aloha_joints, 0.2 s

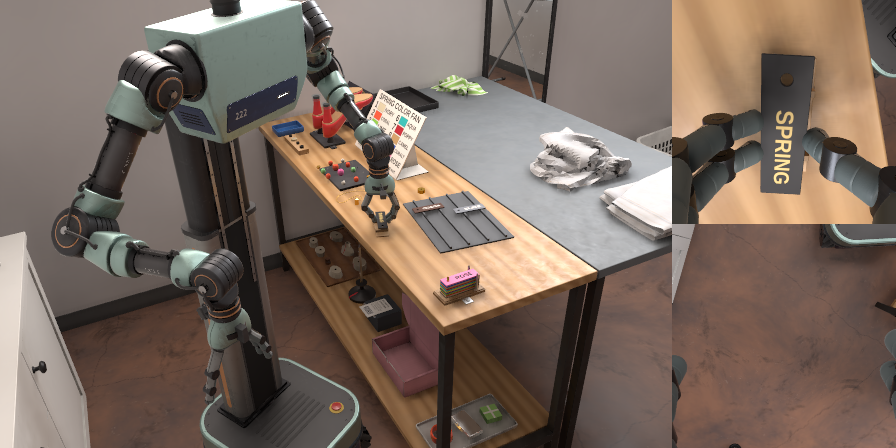R joints -15 39 112 38 -92 -77, 346 -384 146, 0 0 -100, 0 100 0, 126, tips 0 -75 146, 12 74 147, -12 74 147. L joints -49 43 111 31 -58 56, 158 398 41, 1 1 -100, -78 -63 -1, 25, tips 0 21 145, 12 -21 146, -12 -21 146. Torso joints 892. Base. Camera 1056 -906 976, -55 66 -51, 79 60 -7
[-0.863, 0.742, 1.943, 0.535, -1.004, 0.983, 0.20, 0.000, 0.021, 0.145, 0.012, -0.021, 0.146, -0.012, -0.021, 0.146, -0.263, 0.684, 1.947, 0.658, -1.606, -1.336, 1.00, 0.000, -0.075, 0.146, 0.012, 0.074, 0.147, -0.012, 0.074, 0.147, 0.892, 0.000, 0.000, 0.000]

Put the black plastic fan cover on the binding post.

[-0.811, 0.695, 2.038, 0.434, -1.124, 0.929, 0.08, 0.000, 0.006, 0.140, 0.012, -0.009, 0.142, -0.012, -0.010, 0.142, -0.263, 0.686, 1.946, 0.660, -1.604, -1.336, 1.00, 0.000, -0.075, 0.146, 0.012, 0.074, 0.147, -0.012, 0.074, 0.147, 0.892, 0.000, 0.000, 0.000]
